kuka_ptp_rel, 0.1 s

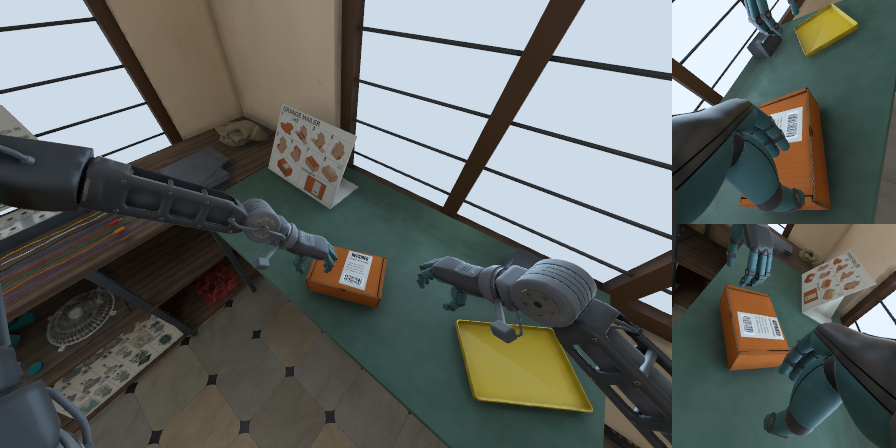R joints 68 44 -66 108 80 -65 -3, 518 -74 181, 0 1 -100, 47 88 1, 50, tips 15 14 125, 21 79 125, 4 80 125, -13 80 122. L joints -38 133 17 120 -50 18 151, 469 221 137, -2 3 -100, -57 82 4, 50, tips 15 -14 125, 21 -79 126, 4 -79 126, -12 -80 122. Torso joints 336. Base. Camera 229 35 676, 58 29 -76, 45 -89 0

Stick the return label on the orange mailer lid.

R: GRIP(50.0)
L: PTP_REL {A1 6.03, A2 -2.74, A3 -5.49, A4 1.06, A5 -0.21, A6 1.43, A7 -0.39}
L: GRIP(49.7)
